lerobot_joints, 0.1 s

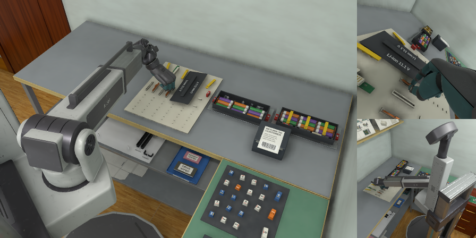R joints -39 76 174 -36 -87 109, 605 308 36, 1 0 -100, 43 -90 0, 0, tips 20 38 123, 21 52 120, 6 36 87, -9 31 79, -18 32 70. Torso joints 692. Base. Camera -8 -618 1030, 40 55 -73, 80 -60 -2
{"j1.pos": -39.0, "j2.pos": 76.3, "j3.pos": 174.5, "j4.pos": -35.9, "j5.pos": -86.9, "j6.pos": 109.3, "grip.pos": 0, "thumb_x.pos": 20.5, "thumb_y.pos": 38.4, "thumb_z.pos": 122.5, "index_x.pos": 21.1, "index_y.pos": 51.7, "index_z.pos": 119.7, "middle_x.pos": 6.3, "middle_y.pos": 36.4, "middle_z.pos": 86.7, "ring_x.pos": -8.8, "ring_y.pos": 31.4, "ring_z.pos": 78.6, "little_x.pos": -18.3, "little_y.pos": 32.3, "little_z.pos": 70.2, "t1.pos": 691.8, "forward.pos": 0.0, "left.pos": 0.0, "turn_left.pos": 0.0}

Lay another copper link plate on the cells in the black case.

{"j1.pos": -39.1, "j2.pos": 76.3, "j3.pos": 174.8, "j4.pos": -35.9, "j5.pos": -86.9, "j6.pos": 109.3, "grip.pos": 0, "thumb_x.pos": 22.5, "thumb_y.pos": 45.9, "thumb_z.pos": 120.6, "index_x.pos": 20.6, "index_y.pos": 45.6, "index_z.pos": 117.3, "middle_x.pos": 6.3, "middle_y.pos": 36.5, "middle_z.pos": 86.3, "ring_x.pos": -9.2, "ring_y.pos": 31.5, "ring_z.pos": 77.7, "little_x.pos": -17.5, "little_y.pos": 32.2, "little_z.pos": 69.9, "t1.pos": 691.8, "forward.pos": -0.1, "left.pos": -0.1, "turn_left.pos": 0.0}
